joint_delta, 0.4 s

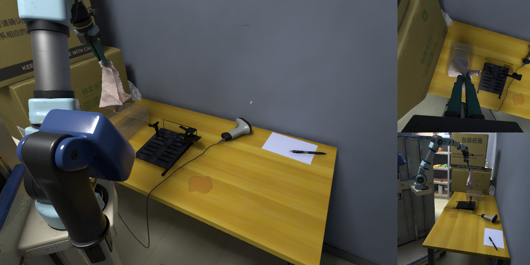R joints 26 20 29 88 157 -61 45, 736 -208 387, 25 -18 -95, -57 -82 1, 7. Torso joints 644. Camera -304 -325 695, 79 -21 -57, -27 -96 -3

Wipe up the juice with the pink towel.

R500500500500500500500499
